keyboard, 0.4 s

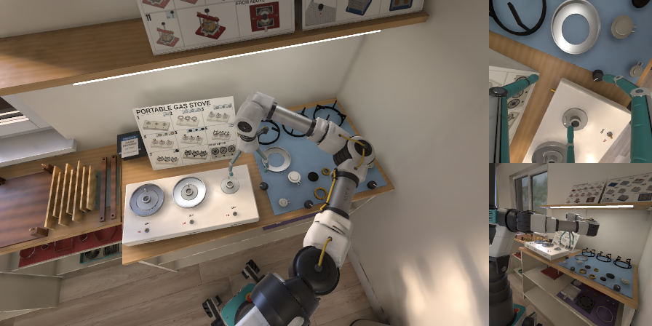R 11 839 470, 0 100 0, 12 0 -99, 149, tips 0 -80 199, 70 41 199, -70 40 200. Base. Head -39 60. Camera 1766, 0 87 49, 100 0 0

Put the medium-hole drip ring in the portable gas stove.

> d74 f27 w42 e1
